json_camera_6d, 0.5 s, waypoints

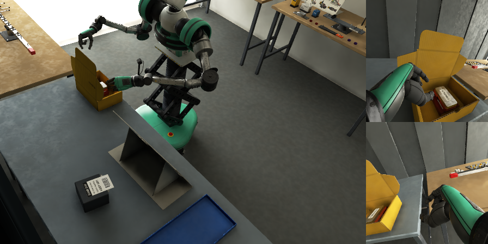R -615 -473 1991, 9 99 -12, -91 3 -42, 16, tips 15 25 124, 15 69 125, 6 43 74, -10 40 66, -22 39 60. L -401 -219 1748, -73 5 68, 67 -16 72, 16, tips 15 -25 124, 15 -68 125, 6 -44 74, -10 -40 66, -21 -39 60. Base. Camera 2059, 12 -71 -70
{"right": {"position": [-0.615, -0.473, 1.991], "rotation": [0.414, -0.152, -0.898, -0.906, 0.031, -0.423], "gripper": 0.016, "thumb": [0.015, 0.025, 0.124], "index": [0.015, 0.069, 0.125], "middle": [0.006, 0.043, 0.074], "ring": [-0.010, 0.040, 0.066], "little": [-0.022, 0.039, 0.060]}, "left": {"position": [-0.401, -0.219, 1.748], "rotation": [-0.144, -0.986, -0.086, 0.671, -0.161, 0.724], "gripper": 0.016, "thumb": [0.015, -0.025, 0.124], "index": [0.015, -0.068, 0.125], "middle": [0.006, -0.044, 0.074], "ring": [-0.010, -0.040, 0.066], "little": [-0.021, -0.039, 0.060]}, "base": [0.000, 0.000, 0.000]}

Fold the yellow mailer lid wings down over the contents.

{"right": {"position": [-0.635, -0.435, 1.928], "rotation": [0.256, -0.362, -0.896, -0.961, 0.002, -0.275], "gripper": 0.017, "thumb": [0.015, 0.024, 0.125], "index": [0.015, 0.069, 0.125], "middle": [0.006, 0.043, 0.074], "ring": [-0.010, 0.041, 0.066], "little": [-0.021, 0.039, 0.060]}, "left": {"position": [-0.362, -0.172, 1.700], "rotation": [-0.177, -0.901, -0.396, 0.449, -0.432, 0.782], "gripper": 0.017, "thumb": [0.015, -0.024, 0.124], "index": [0.015, -0.069, 0.125], "middle": [0.006, -0.043, 0.074], "ring": [-0.009, -0.040, 0.066], "little": [-0.020, -0.039, 0.060]}, "base": [0.000, 0.000, 0.000]}
